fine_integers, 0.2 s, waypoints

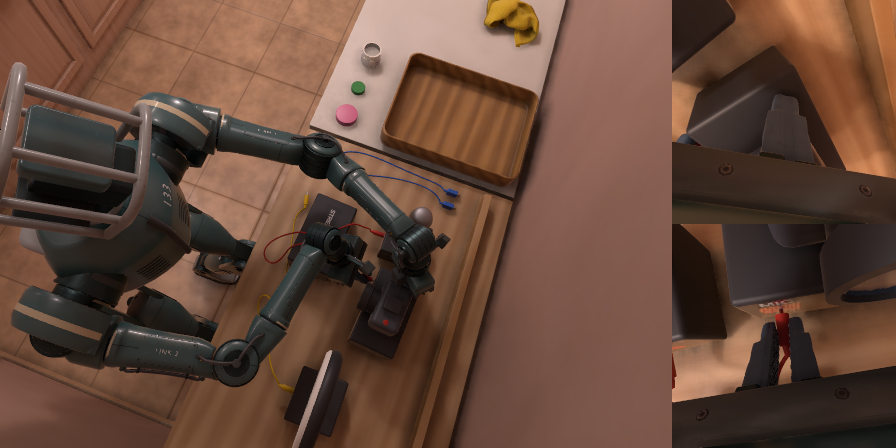R 534 115 51, 55 -1 -84, -3 -100 -1, 11. L 643 114 89, 19 -19 -96, 66 -70 27, 0. Base. Camera 495 -167 1171, -6 32 -94, 94 34 5
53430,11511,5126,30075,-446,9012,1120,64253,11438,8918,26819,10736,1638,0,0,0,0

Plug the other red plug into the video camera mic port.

55074,10912,5107,29914,-468,9451,48,64026,11359,7819,26951,10781,1354,0,10,3,-1
